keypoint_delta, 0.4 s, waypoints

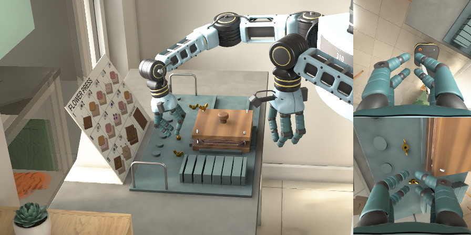R -59 940 1691, 24 97 -2, 95 -24 -20, 10, tips 19 -13 131, 19 13 131, -19 13 131, -19 -14 131. L 223 712 1215, 0 100 0, -27 0 96, 8, tips 19 12 131, 19 -12 131, -19 -12 131, -19 12 131. Base. Camera 1028, -2 47 88, 100 5 0

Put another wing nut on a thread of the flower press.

R520493522464503501474510499i500500500m500500500r500499500 L500500500t500500500i500500500m500500501r500500500 B500500500
